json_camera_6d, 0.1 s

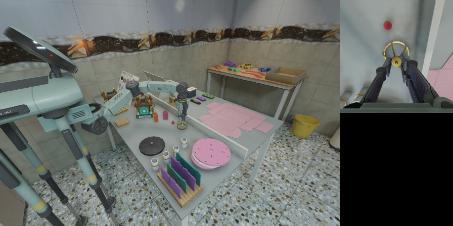R 92 42 1070, 4 86 51, 79 -34 51, 22. Base. Camera 663, -4 -86 -51
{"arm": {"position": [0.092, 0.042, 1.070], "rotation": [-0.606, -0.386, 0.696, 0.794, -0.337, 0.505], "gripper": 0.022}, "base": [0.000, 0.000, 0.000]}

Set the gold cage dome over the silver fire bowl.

{"arm": {"position": [0.089, 0.000, 1.046], "rotation": [-0.606, -0.385, 0.696, 0.794, -0.339, 0.505], "gripper": 0.014}, "base": [0.000, 0.000, 0.000]}
